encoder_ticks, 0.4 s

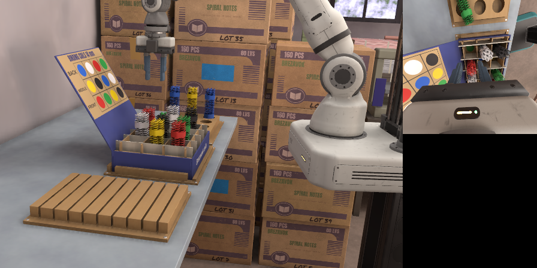R joints 19 28 95 0 57 81, 581 -183 230, 0 1 -100, -98 19 0, 36. Torso joints 544. Base. Camera 458 1178 447, -2 -96 -28, -100 1 4
2270,2367,3127,2052,2699,2970,36,544,0,0,2048

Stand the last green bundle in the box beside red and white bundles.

2296,2386,3135,2055,2672,2906,66,544,0,0,2048
